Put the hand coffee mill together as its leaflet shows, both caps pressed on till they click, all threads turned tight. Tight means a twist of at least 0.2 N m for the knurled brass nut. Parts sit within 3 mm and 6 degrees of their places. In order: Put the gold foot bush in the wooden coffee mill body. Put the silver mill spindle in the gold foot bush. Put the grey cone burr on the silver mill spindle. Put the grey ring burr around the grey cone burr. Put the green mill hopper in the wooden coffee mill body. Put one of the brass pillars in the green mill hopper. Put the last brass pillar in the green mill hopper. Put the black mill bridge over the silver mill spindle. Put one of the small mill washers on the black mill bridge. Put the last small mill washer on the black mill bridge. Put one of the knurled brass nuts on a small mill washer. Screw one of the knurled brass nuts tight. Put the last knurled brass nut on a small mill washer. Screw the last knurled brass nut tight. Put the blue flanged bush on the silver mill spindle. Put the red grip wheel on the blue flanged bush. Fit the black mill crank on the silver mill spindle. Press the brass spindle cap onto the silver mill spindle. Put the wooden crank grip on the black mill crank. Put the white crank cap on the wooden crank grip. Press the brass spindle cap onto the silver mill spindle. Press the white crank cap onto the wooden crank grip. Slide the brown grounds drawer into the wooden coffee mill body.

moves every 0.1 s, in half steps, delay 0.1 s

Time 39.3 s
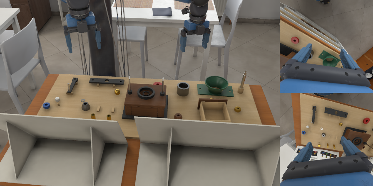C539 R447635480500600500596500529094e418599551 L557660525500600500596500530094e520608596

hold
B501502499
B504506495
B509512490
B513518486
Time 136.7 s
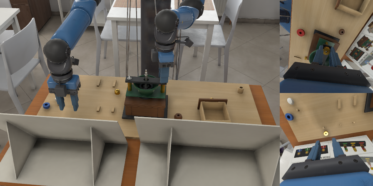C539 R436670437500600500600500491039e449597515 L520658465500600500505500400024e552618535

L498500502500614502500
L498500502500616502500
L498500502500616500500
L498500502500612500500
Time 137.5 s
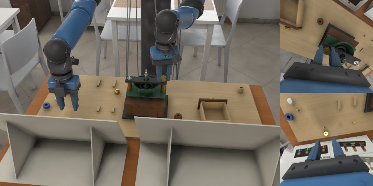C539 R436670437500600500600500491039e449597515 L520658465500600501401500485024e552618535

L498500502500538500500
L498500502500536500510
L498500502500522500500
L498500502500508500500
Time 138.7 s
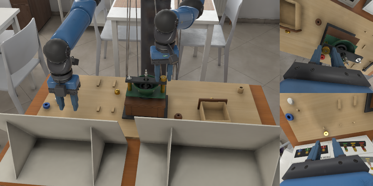C539 R436670437500600500600500491039e449597515 L520658465500600501405500470034e552618535

L498498500500382500500
L500498500500382498500
L500500500500384498500
L500500500500384500500
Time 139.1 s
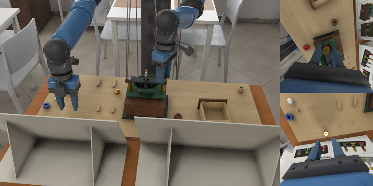C539 R436670437500600500600500491039e449597515 L520658465500600501454501411034e552618535

L500500502500384500500
L500498500500384500500
L500498500500384500500
L500500500500382500500
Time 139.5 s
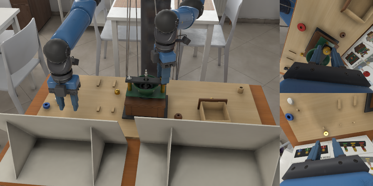C539 R436670437500600500600500491039e449597515 L520658465500600500540500408034e552618535

L500500502502382500500
L500500502502384500500
L500498500500384498500
L500500500500384498500
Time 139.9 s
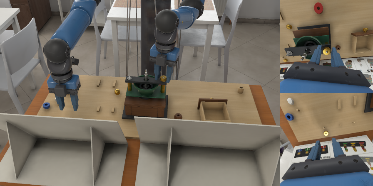C539 R436670437500600500600500491039e449597515 L520658465500600501596501474034e552618535

L500500500500384500500
L500498500500382500500
L500498500500382498500
L500500500500388498500
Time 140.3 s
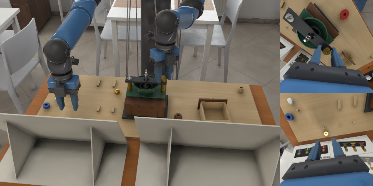C539 R436670437500600500600500491039e449597515 L520658465500600501581500559034e552618535

L500500502500416500500
L500500502500446500500
L500498500500460500500
L500498500500462500500
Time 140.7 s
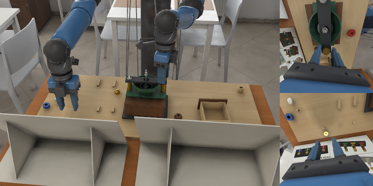C539 R436670437500600500600500491039e449597515 L520658465500600501529499596034e552618535

L500500500500462500500
L500500500500456500500
L500500500500430500500
L500498502500406498500
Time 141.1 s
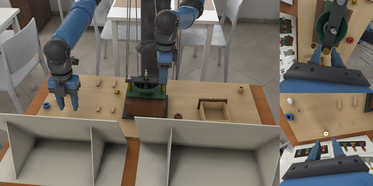C539 R436670437500600500600500491039e449597515 L520658465500600501490499600034e552618535

L500498502500418498500
L500500500498446500500
L500500500500460500500
L500500502500462500500
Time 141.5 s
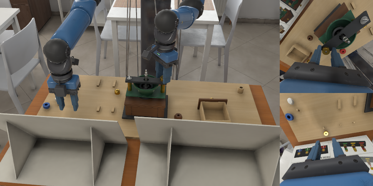C539 R436670437500600500600500491039e449597515 L520658465500600501443499582034e552618535

L500500500500462500500
L500500500500464500466
L500498500500478500500
hold
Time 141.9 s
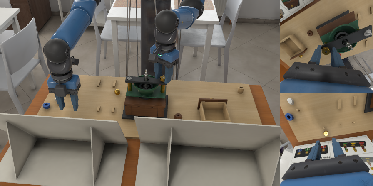C539 R436670437500600500600500491039e449597515 L520658465500600501421499561034e552618535

hold
hold
hold
hold
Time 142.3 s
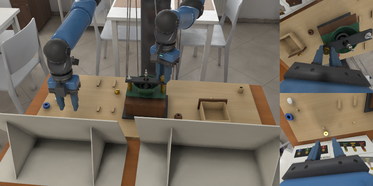C539 R436670437500600500600500491039e449597515 L520658465500600501420499560024e552618535

hold
L498500502500550500500
L498500502500600500500
L498500502500616500500
L498500502500618502500
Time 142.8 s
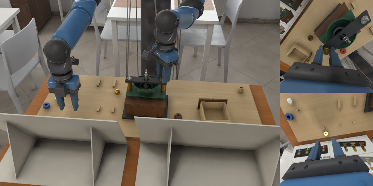C539 R436670437500600500600500491039e449597515 L520658465500600501457500590024e552618535

L498500502500618502500
L498500502500618502500
L498500502500618502500
L498500502500618502500
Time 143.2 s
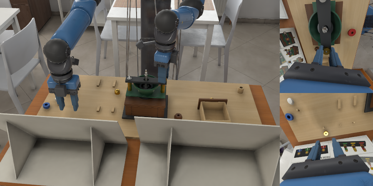C539 R436670437500600500600500491039e449597515 L520658465500600500544500590024e552618535

L498500502500618502500
L498500502500616502500
L498500502502616502500
L498500502502618502500
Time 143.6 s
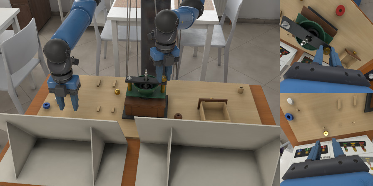C539 R436670437500600500600500491039e449597515 L520658465500600500597500523024e552618536

L498500502500618502500
L498500502500618502500
L498500502500618502500
L498500502500618502500
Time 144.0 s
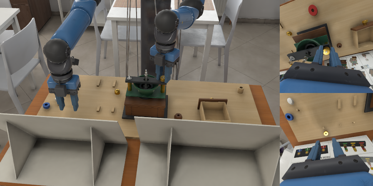C539 R436670437500600500600500491039e449597515 L520658465500600500571500430024e552618535

L498500502500618502500
L498500502502618502500
L498500502502616502500
L498500502502616502500
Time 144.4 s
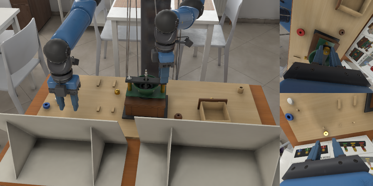C539 R436670437500600500600500491039e449597515 L520659465500600500501500400024e552618535

L498500502502618502500
L498500502502618502500
L498500502500618502500
L498500502500618502500
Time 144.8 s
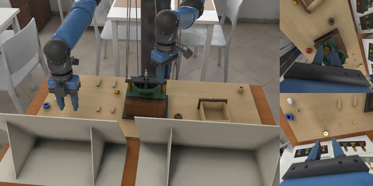C539 R436670437500600500600500491039e449597515 L520659465500600500423500437024e552618535

L498500502500618500500
L498500502500608502510
L498500502500568502509
L498500502500524500500
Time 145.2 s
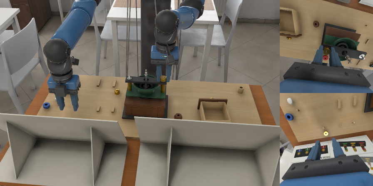C539 R436670437500600500600500491039e449597515 L520659465500600500401500513024e552618535

hold
L500498500500492500500
L500498500500450500500
L500500500500406500500
